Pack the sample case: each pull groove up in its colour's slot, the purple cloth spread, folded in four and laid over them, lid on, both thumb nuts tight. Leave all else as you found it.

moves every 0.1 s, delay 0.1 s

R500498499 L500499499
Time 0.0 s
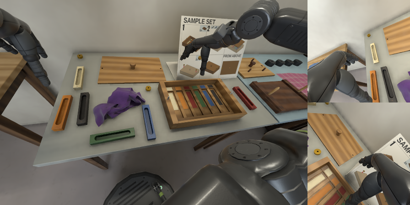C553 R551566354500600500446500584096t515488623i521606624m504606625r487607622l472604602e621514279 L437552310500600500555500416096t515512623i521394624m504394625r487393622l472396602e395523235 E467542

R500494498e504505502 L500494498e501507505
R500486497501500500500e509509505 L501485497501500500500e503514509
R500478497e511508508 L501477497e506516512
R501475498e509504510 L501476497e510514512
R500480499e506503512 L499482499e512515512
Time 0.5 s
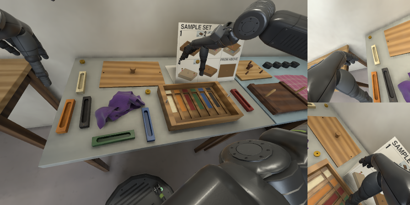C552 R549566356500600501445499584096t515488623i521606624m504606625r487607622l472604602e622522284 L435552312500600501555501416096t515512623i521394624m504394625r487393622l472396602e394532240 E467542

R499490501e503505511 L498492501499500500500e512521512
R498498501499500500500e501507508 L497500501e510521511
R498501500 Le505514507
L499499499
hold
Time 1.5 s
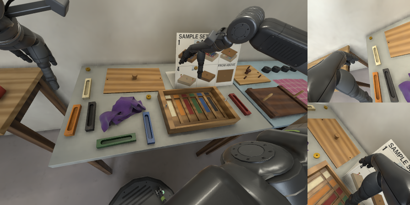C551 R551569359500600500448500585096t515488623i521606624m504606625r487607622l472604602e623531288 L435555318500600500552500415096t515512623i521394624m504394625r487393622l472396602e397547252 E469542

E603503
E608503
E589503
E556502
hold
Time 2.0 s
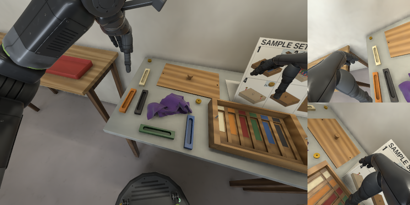C553 R605568321499600500493500600096t515488623i521606624m504606625r487607622l472604602e637530225 L484555339500600500507500400096t515512623i521394624m504394625r487393622l472396602e420546298 E496543

hold
hold
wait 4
Lr500502501
Li501500500m501500500r500525500l501510505
Li502500500m502500500r501555484l504540505
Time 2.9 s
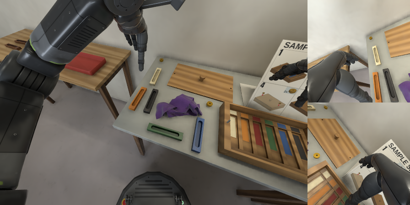C554 R611568315499600500499500600096t515488623i521606624m504606625r487607622l472604602e636530217 L491555340500600500501500400096t515512623i521394624m504394625r488394622l472396602e424546303 E500543

Li502500500r502558458l507562483
Lr502536447l506550456
Ll503522457
Ll500501478
Lr500499497l500500494
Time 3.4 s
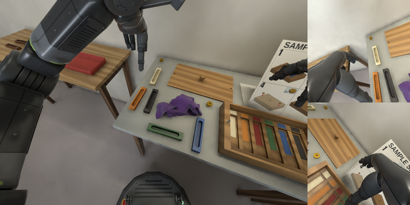C554 R611568315499600500499500600096t515488623i521606624m504606625r487607622l472604602e636530217 L491555340500600500501500400096t515512623i523394624m506394625r490460568l479462565e424546303 E500543

Lr500500499l501500498
Rr500498500 Ll501500498
Ri501500500m501500500r500475500l501490505
Ri502500500m502500500r501445484l504460505 Ll500500498
Ri502500500r502442458l507438483
Rr502464448l506450456 Ll500500499
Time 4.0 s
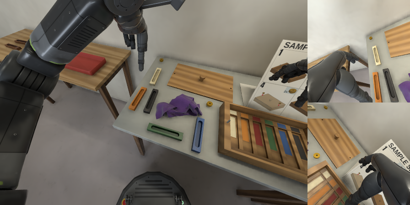C554 R611568315499600500499500600096t515488623i522605624m505606625r488576620l473588609e636530217 L491555340500600500501500400096t515512623i523394624m506394625r490460566l479461561e424546303 E500543

Rr501489464l503478457
Rl500499478
Rr500501496l500500494
Rr501500498l501500498 B500500499
Rl501500498 B499501490
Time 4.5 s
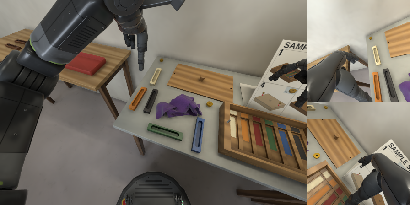C554 R611568315499600500499500600096t515488623i523606624m506606625r490540567l478538563e636530217 L491555340500600500501500400096t515512623i523394624m506394625r490460566l479462560e424546303 E500543

Rl501500498 B497503474
B495505456
Rl500500499 B494506442
B494506434
Rl500501499 B493507429
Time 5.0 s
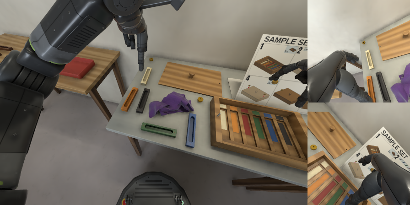C554 R611568315500600500499500600096t515488623i523606624m506606625r491540566l479538561e636530217 L491554340500600500501500400096t515512623i523394624m506394625r490460566l479462560e424546302 E500543

B493507431
B494506439
B495505451
B496504466
B498502485
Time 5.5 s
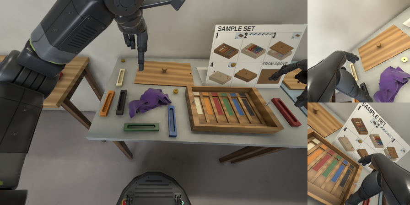C554 R611568315499600500499500600096t515488623i523606624m506606625r491540566l479539560e636530216 L491555340500600500501500400096t515512623i523394624m506394625r490460566l479462560e424546303 E500543

hold
hold
hold
hold
hold
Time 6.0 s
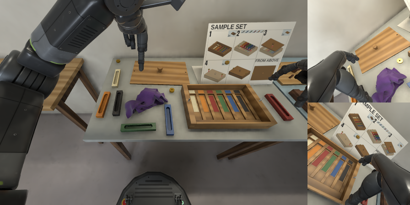C554 R611568315499600500499500600096t515488623i523606624m506606625r491540566l479539560e636530217 L491555340500600500501500400096t515512623i523394624m506394625r490460566l479462560e424546302 E500543

hold
R498501500500499501500
R496504501500497502500e503511503
R494508503499494504500e505519507
R490511506499491505500e506526512
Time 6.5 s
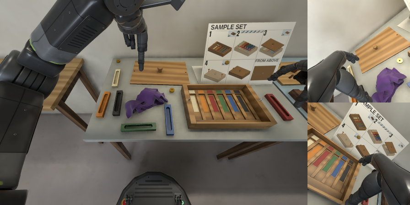C554 R610569316498600500498500600096t515488623i523606624m506606625r491540566l479539560e637532218 L491555340500600500501500400096t515512623i523394624m506394625r490460566l479462560e424546303 E500543

R484514509499488507500e506531517
R476515512500484507500e505535524
R468514515500481507500
R459513518500477506500e500534539
R452509520501474505500e496529545
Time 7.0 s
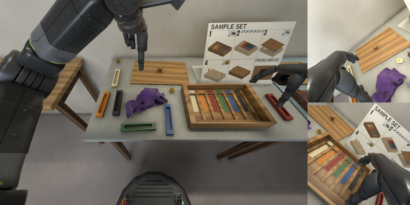C554 R599577321487599496471500596096t515488623i523606624m506606625r491540566l479539560e639550232 L491554340500600500501500400096t515512623i523394624m506394625r490460566l479462560e424546302 E500543

R446504521503471503500e491522551
R442500519504470501500e487515554
R441495517504469499500e483506555
R442492514505470497500e481498552
R446489510505472495500e479492548
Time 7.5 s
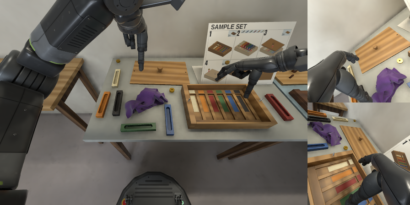C554 R575579330486599493432495573096t515488623i523606624m506606625r491540566l479539560e634557252 L491555340500600500501500400096t515512623i523394624m506394625r490460566l479462560e424546302 E500543

R452489507506475494500e479489542
R461489504505479494500e481486533
R470491502504483495500e483487527
R478492501503487496500e487489519
R486496500502492497500e492494511
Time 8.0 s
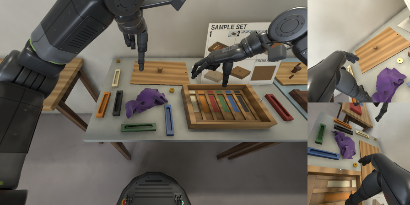C554 R553574334498600498407499538096t515488623i523606624m506606625r491540566l479539560e623550273 L491554340500600500501500400096t515512623i523394624m506394625r490460566l479462560e424546302 E500543

hold
R498498499
hold
hold
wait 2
R498497498
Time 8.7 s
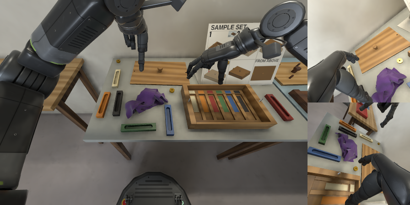C554 R550573334500600500406500533096t515488623i523606624m506606625r491540566l479539560e622549274 L491555340500600500501500400096t515512623i523394624m506394625r490460566l479462560e424546302 E500543

L499499499
hold
hold
R478502499500498500500t500502501i500495501m500498500 L478504492500508500500e468499490
R456506500500495500500t500507501i500489501m500492500 L458510484500517500500e439498477
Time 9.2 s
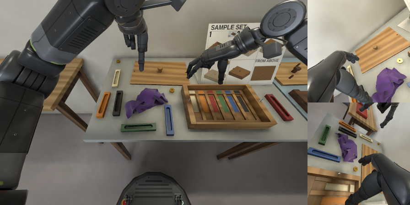C554 R548573334500600500406500533096t515488623i523604625m506606625r491540566l479539560e621549276 L489555339500600500497500400096t515512623i523394624m506394625r490460566l479462560e420546301 E500543

R441508499500493500500t500511501i501486501m500488500 L442514479500522500500e425506466
R440507499501493500500t500512501i501488500m500488500 L442514478500523499500
R444508499501494500500t500512500i500489500m500488500 L445514478500522499500
R446508500500494500500t500512500i500489500m500488500 L448513479500522500500
R445508500500493500500t500512500i500489500m500488500e462500528 L447513479500522500500
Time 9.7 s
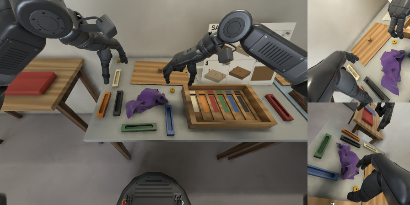C554 R523577334500600500403500523067t515504625i524585626m506589625r491540566l479539560e610550288 L466562330500600501465501406096t515512623i523394624m506394625r490460566l479462560e394551287 E500543

R445508500500493500500t500512500i500488500m500488500e461499525 L446513479499522500500
R445508500501493501500t500510500i500488500m501488500e459500523 L446514479499522500500
R444508499501494501500t500510500i500487500m501488500 L446513479500523500500
R446508499501494501500t500510500i500489500m500488500 L448513480500522500500
R446508500500494500500t500510500m500489500 L448513480500522500500
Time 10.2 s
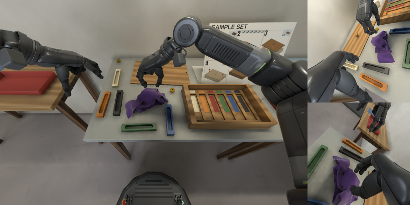C554 R493582334500600500401500510028t515523625i524564626m507567626r491540566l479539560e586550302 L437570319500600500430501429096t515512623i523394624m506394625r490460566l479462560e371557253 E500543

R446508500500493500500t500510500m500494500 L447514480500522501500
R445508500501493500500t500505500m500497500e448501510 L447513480500523501500
R446507499501493501500e448500507 L448513480500523500500
R448508500501494501500t500502500e447501503 L452512481500521500500
R452515499500495501500e448505501 L468508487500514500500
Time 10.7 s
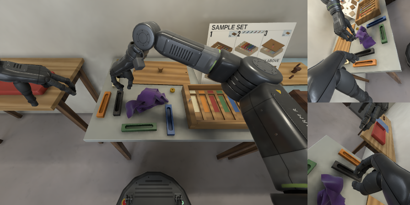C554 R468586334500600500400500499014t515531625i524561626m506561626r491540566l479539560e565551306 L413576310501600500410501457096t515512623i523394624m506394625r490460566l479462560e366553235 E500543

R459522499501496501500e458501498 L488502494
R474531499501497501500e472500499
R489532501e487503499
R498522500 L502498499500500501500
R500508499
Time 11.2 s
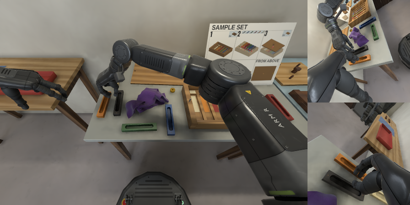C554 R453599335500600500400500494013t515533625i524561626m506561626r491540566l479539560e548552306 L407578308501600500406501465096t515512623i523394624m506394625r490460566l479462560e365551231 E500543

hold
hold
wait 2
R502499499
R503499499 L502498499
R503499499
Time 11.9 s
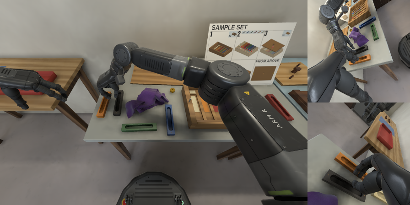C554 R453600335500600501400500494013t515533625i524561626m506561626r491540566l479539560e548553306 L407578308500600500406500465096t515512623i523394624m506394625r490460566l479462560e365551231 E500543

hold
hold
R502510499
R502521499
R502527499
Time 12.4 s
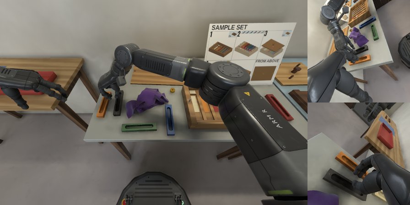C554 R454605335500600500400500494013t515533625i524561626m506561626r491540566l479539560e548556306 L408578308500600500406500465096t515512623i523394624m506394625r490460566l479462560e365551231 E500543

R501521500500500500500
R500513499
hold
hold
hold
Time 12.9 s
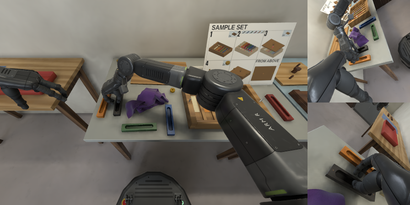C554 R454611335500600500400500494013t515533625i524561626m506561626r491540566l479539560e548560305 L408578308500600500406500465096t515512623i523394624m506394625r490460566l479462560e365551231 E500543

Rt500506500i500494500m500494500
hold
Rt500506500i500493500m500494500
Rt500502499m500498499
Rt500507498i499497499m500497498l500500499
Rt501511496i498496497m499495497r500500498l500500497
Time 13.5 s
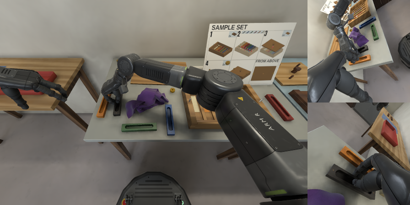C554 R454611335500600500400500494004t515536625i524555627m507556626r491540566l479539560e548560305 L408578308500600500406500465096t515512623i523394624m506394625r490460566l479462560e365551231 E500543

Rt501514495i498495497m499494497r500500497
Rl501500497
R501490499t501512496i499494498r500500497
R501475499r500500497l501501498e499484501
R502459500500500500500l500500498e499475502
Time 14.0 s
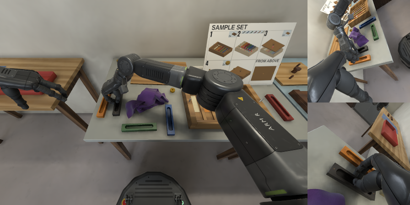C554 R454609335500600500400500494002t515538624i524556626m506555625r491540562l479539556e548557305 L408578308500600500406500465096t515512623i523394624m506394625r490460566l479462560e365551231 E500543

R503450499500500499500r499500497l500500498
R514453498499500498500
R532465498r500501498l500501498
R550480498499501498500e544488501
R559491497500501498500e552493499
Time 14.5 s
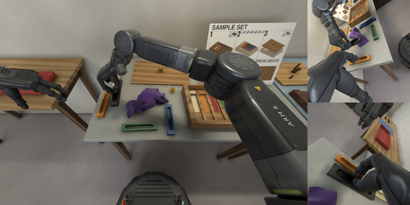C554 R462589335502600500400502494002t515538624i524556626m506555625r490540558l479540553e558547306 L408578308500600500406500465096t515512623i523394624m506394625r490460566l479462560e366551231 E500543

R560497496500501498500r499501499l500501499e552497496
R560500496499500498500e551501493
R560500497499500498500
R560499497499500497500r500501499l500501499
R560499496499501497500
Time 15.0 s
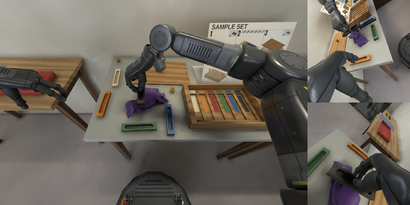C554 R488588333504600500400504495002t515538624i524556626m506555625r490541557l478541551e579546304 L407577308500600500406500465096t515512623i523394624m506394625r490460566l479462560e365551231 E500543

R560499496e543501482
R560499497499500498500r500502499e542500479
R560499497499500498500e539500478
R559499496499500497500e536501477
R560500497e535502475
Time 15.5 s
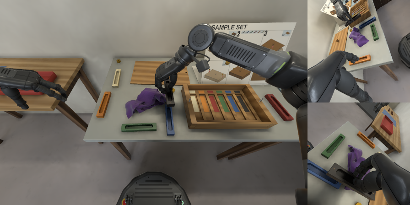C554 R520588332508600499400508496002t515538624i524556626m506555625r490543556l478542551e605547292 L407578308500600500406500465096t515512623i523394624m506394625r490460566l479462560e365551231 E500543

R560499497499501498500e532501474
R560499497499501498500e530501473
R559499496500501497500
R559500496500500497500
R560499497499500497500
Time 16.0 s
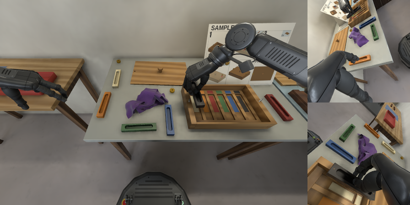C553 R549589331512599498401512498002t515538624i524556626m506555625r490543556l478542551e620549278 L407578308500600500406500465096t515512623i523394624m506394625r490460566l479462560e365551231 E500543

R560499497499500498500
R560499497499501498500e518498475
R560499497500501498500
R560498497500501497500
R559499497
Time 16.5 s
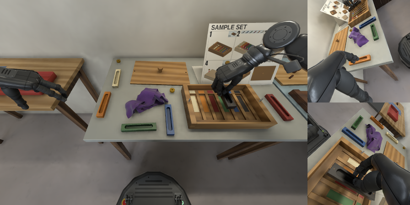C554 R576588330515599497401515498002t515538624i524556626m506555625r490543556l478542551e627548268 L407578308500600500406500465096t515512623i523394624m506394625r490460566l479462560e365551231 E500543

R558501497499500497500
R558503497
R548510497500500498500e505500491
R533522498e504502492
R517532498
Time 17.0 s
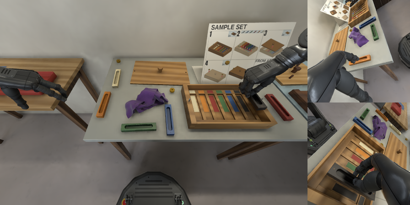C554 R606591329518598497402518498002t515538624i524556626m506555625r490543556l478542551e632549260 L407578308500600500406500465096t515512623i523394624m506394625r490460566l479462560e365551232 E500543

R507536499500500499500
R501528499
R500514499
hold
Rt500511496m500495498
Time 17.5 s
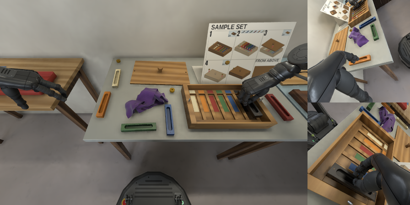C554 R609604329519598496402519498002t515538624i524556626m506555625r490543556l478542551e632552259 L407578308500600500406500465096t515512623i523394624m506394625r490460566l479462560e365551231 E500543

hold
hold
hold
R499499499
R498499499
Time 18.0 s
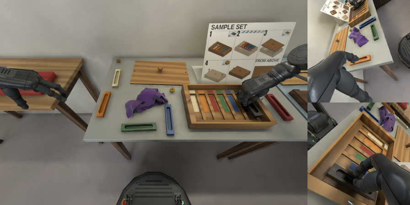C554 R609604329519598496402519498002t515538624i524555626m506556626r490543556l478542551e632552259 L407578308500600500406500465096t515512623i523394624m506394625r490460566l479462560e365551231 E500543

hold
hold
hold
R501501500501501500500
R503504500
R503506500501501501500
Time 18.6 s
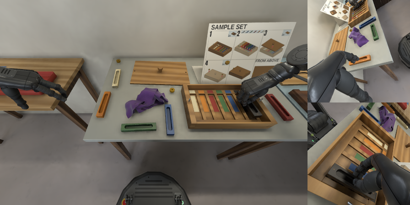C554 R609605329519598497402519499002t515538624i524555626m506556626r490543556l478542551e632553259 L407578308500600500406500465096t515512623i523394624m506394625r490460566l479462560e365551232 E500543

R501505500
R500502501
R500500502
R500500500503500500500
R499501498505500500500
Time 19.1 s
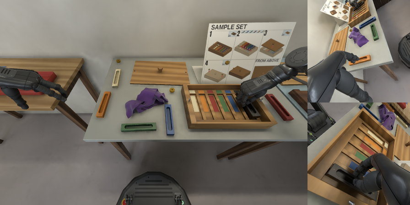C554 R609607330518598498402518500002t515538624i524555626m506556626r490543556l478542551e632553259 L407578308500600500406500465096t515512623i523394624m506394625r490460566l479462560e365551231 E500543

R498501497
R497500498501500501500
R500500499500500509500
R504501499500500517500
R506501499500500515500
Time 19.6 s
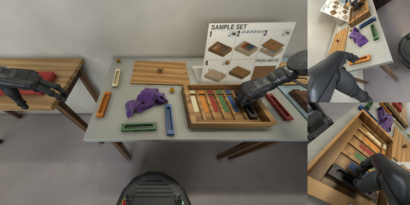C554 R609608330507600501400507501002t515538624i524555625m506556625r490543556l478542551e633555257 L407578308500600500406500465096t515512623i523394624m506394625r490460566l479462560e365551231 E500543

hold
hold
hold
hold
hold
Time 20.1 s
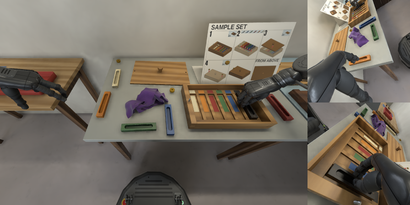C554 R609608330501600501400501500002t515538624i524555625m506556626r490543556l478542551e633555257 L407578308500600500406500465096t515512623i523394624m506394625r490460566l479462560e365551232 E500543

Rt501509497i499496498m500496498
Rt500503499i500499499m500499499
Rt500499500i500501500m500501500
Rt500499500i500501500m500501500
Rt500498500i500502500m500502500
Rt500498500i500502500m500503500
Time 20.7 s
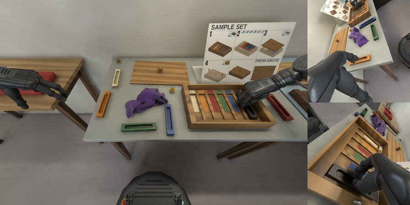C554 R609608330501600501400501500006t515536625i524557625m507557626r490543556l478542551e633555257 L407578308500600500406500465096t515512623i523394624m506394625r490460566l479462560e365551232 E500543

Rt500497500i500503500m500503500
Ri500503500r500499502l500499501
Rr500496504l501498505
hold
R500497499r500499503
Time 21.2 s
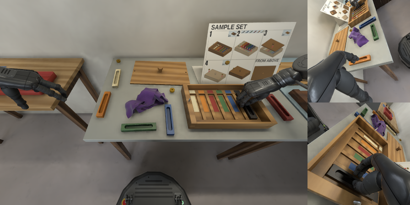C554 R609608330501600501400501500012t515534624i524561625m507560626r490541559l478540554e633555257 L407578308500600500406500465096t515512623i523394624m506394625r490460566l479462560e365551232 E500543

R500484499
R499469499
R494456498r500500502l500500501
R487453497r500501503l500500502e501486498
R471464494r500501503
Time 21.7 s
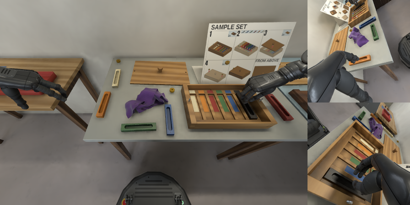C554 R608596330501600501400501500013t515533624i524561625m507560626r490540562l479540556e633552257 L407578308500600500406500465096t515512623i523394624m506394625r490460566l479462560e364551232 E500543

R456480490r500500502l500500502
R446492488r500500502
R445497488
R444499489r500499502l500499501
R443500488r500499501e496498508
